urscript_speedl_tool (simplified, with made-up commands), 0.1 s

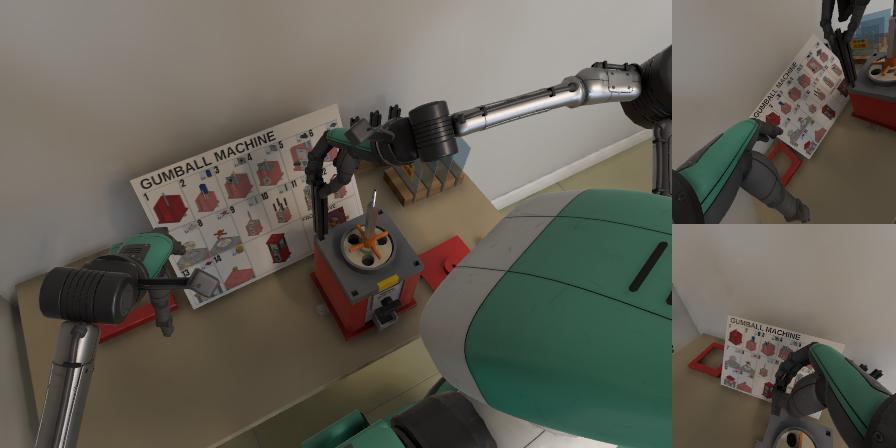R -19 596 474, -45 86 -23, -47 0 88, 14, tips 15 33 124, 24 62 125, 7 62 125, -10 42 56, -22 42 51. L -227 608 300, -1 100 0, 9 0 -100, 96, tips 15 16 121, 21 -108 123, 4 -110 123, -13 -111 119, -28 -108 100. Base. Camera 925, 1 83 56, 100 -1 0

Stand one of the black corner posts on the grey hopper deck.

right: speedl(in_tool([-0.014, -0.003, 0.021, -0.03, -0.04, -0.02]), a=5)
right: rq_move(254)
right: set_thumb([0.000, 0.000, 0.000])
right: set_index([0.000, 0.000, 0.000])
right: set_middle([0.000, 0.000, 0.000])
right: set_ring([0.000, 0.000, 0.000])
right: set_little([0.000, 0.000, 0.000])
left: speedl(in_tool([0.000, 0.000, 0.000, 0.00, 0.00, 0.00]), a=5)
left: rq_move(0)
left: set_thumb([0.000, 0.000, 0.000])
left: set_index([0.000, 0.000, 0.000])
left: set_middle([0.000, 0.000, 0.000])
left: set_ring([0.000, 0.000, 0.000])
left: set_little([0.000, 0.000, 0.000])
set_base([0.000, 0.000, 0.00])
